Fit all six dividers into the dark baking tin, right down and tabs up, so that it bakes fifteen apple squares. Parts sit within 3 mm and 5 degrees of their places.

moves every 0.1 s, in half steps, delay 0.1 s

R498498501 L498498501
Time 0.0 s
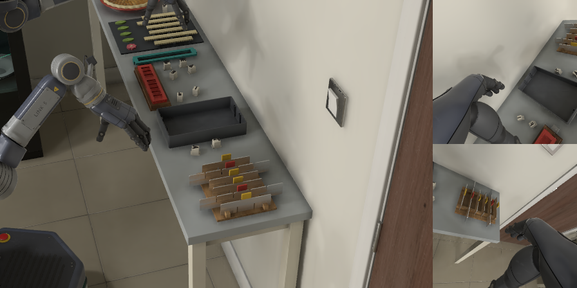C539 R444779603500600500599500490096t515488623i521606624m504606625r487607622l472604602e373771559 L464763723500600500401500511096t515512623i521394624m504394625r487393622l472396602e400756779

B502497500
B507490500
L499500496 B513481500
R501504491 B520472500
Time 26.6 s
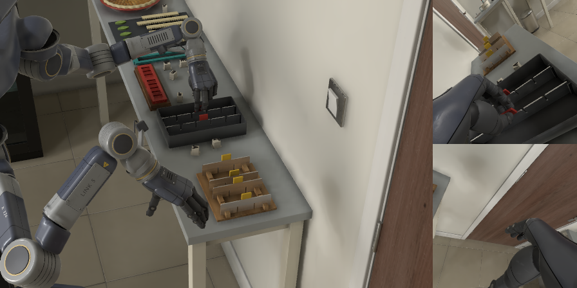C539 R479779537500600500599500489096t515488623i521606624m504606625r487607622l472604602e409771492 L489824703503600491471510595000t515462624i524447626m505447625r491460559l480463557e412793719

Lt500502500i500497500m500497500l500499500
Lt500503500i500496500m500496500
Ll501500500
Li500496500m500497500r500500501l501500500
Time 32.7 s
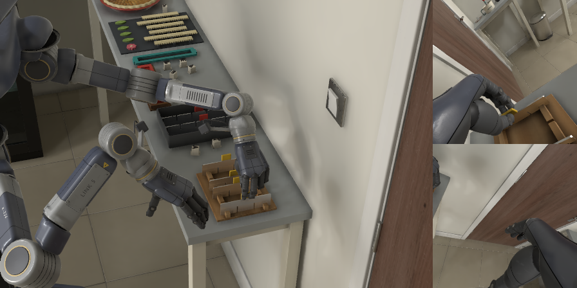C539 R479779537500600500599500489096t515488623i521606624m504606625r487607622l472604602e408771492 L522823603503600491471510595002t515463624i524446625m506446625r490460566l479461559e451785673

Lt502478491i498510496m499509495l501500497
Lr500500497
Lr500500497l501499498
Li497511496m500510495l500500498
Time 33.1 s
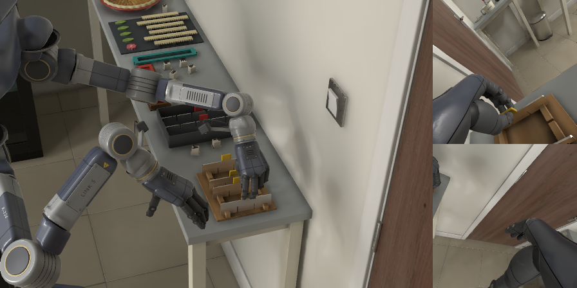C539 R479779537500600500599500489096t515488623i521606624m504606625r487607622l472604602e408771492 L522823603502600491471510595000t515461624i524447625m505446625r491460562l479461556e451785673

Lr500500497l500500498
hold
Ll502501501
hold
Ll501501502
Ll501501502
Ll501502502
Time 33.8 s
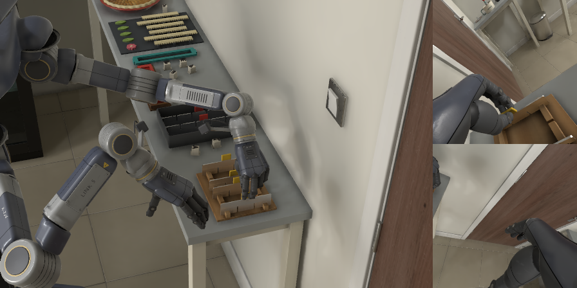C539 R479779537500600500599500489096t515488623i521606624m504606625r487607622l472604602e408771492 L522823603502600491471510595000t515461624i523447625m507446625r491460559l480463557e451785673

hold
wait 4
L498472501
L498444501
L497416503e514456508
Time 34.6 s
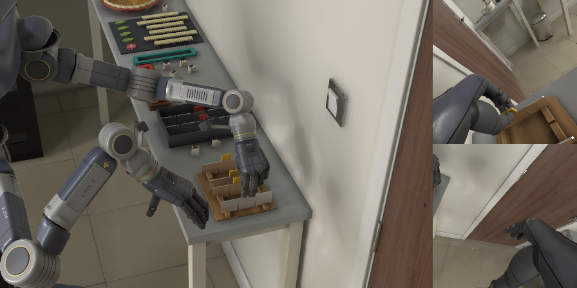C539 R479779537500600500599500489096t515488623i521606624m504606625r487607622l472604602e408771492 L522817603503600491471510595000t515461624i523447625m507446625r491460559l480463557e452782674

L497402510500496500500
L492412535500484500500
L486438565500470500500
L486470591502460499500
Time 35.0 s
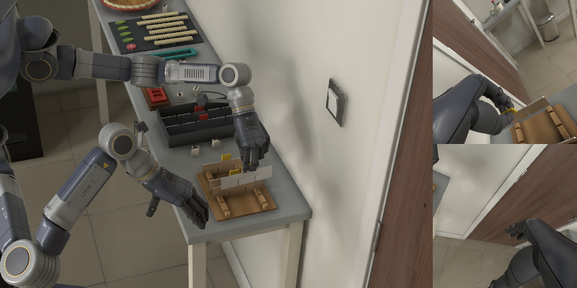C539 R479779536500600500599500489096t515488623i521606624m504606625r487607622l472604602e408771492 L521799611504600491459510591000t515461624i523447625m507446625r491460559l480463557e451776682

L484494605502454499500
L483504607500452500500e453524578
L483506607500452500500e451518572
L484504605502452499500e451516562
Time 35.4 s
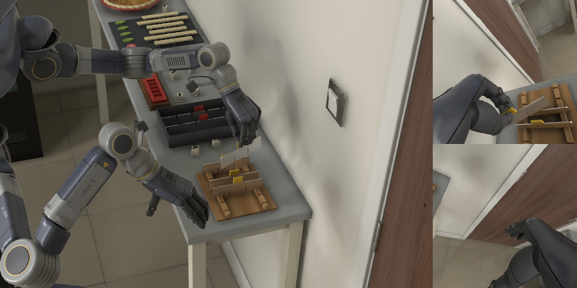C539 R479779537500600500599500489096t515488623i521606624m504606625r487607622l472604602e408771492 L517799637508600495426509567000t515461624i523447625m507446625r491460559l480463557e441781700

L484504605503454501500e453516550
L484504605503454501500e453514544
L483506605502452499500e453514539
L483504607502452499500e454512537
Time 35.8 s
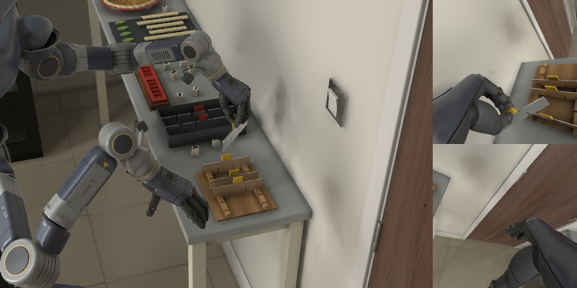C539 R479779537500600500599500489096t515488623i521606624m504606625r487607622l472604602e408771492 L514800658509600498409509540000t515461624i523447625m507446625r491460559l480463557e429785711

L485504606502452499500e458508531
L484504605502452499500
L484504603503452501500
L484504605503452501500
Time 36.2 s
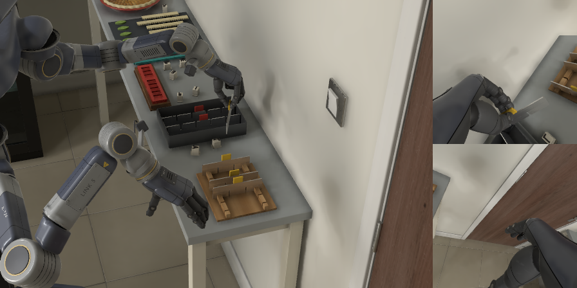C539 R479779537500600500599500489096t515488623i521606624m504606625r487607622l472604602e408771492 L511801682509600503400509503000t515461624i523447625m507446625r491460559l480463557e420788717

L486506602502454499500e470500518
L488512586502462499500
L490520564502472499500
L493524537502482499500
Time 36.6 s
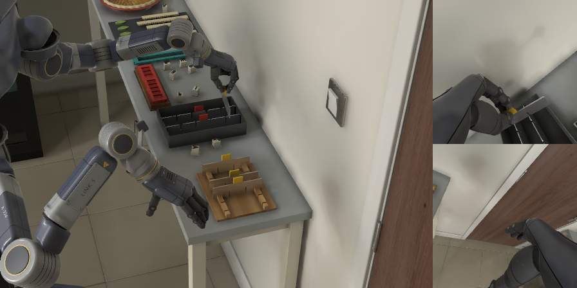C539 R479779537500600500599500489096t515488623i521606624m504606625r487607622l472604602e408771492 L508805702508599506404509473000t515461624i523447625m507446625r491460559l480463557e413789720

L495522515
L497512503500498500500
L497504499
hold
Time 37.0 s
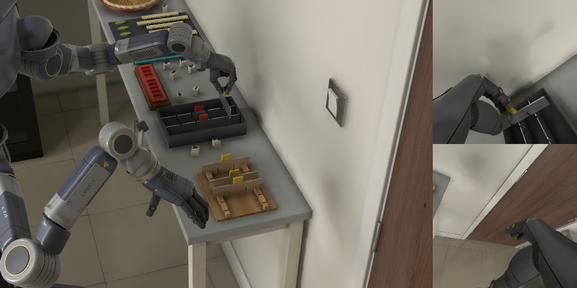C539 R479779537500600500599500489096t515488623i521606624m504606625r487607622l472604602e408771492 L508808704508599506405509471000t515461624i523447625m507446625r491460559l480463557e412791719

hold
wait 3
L499498498
hold
hold
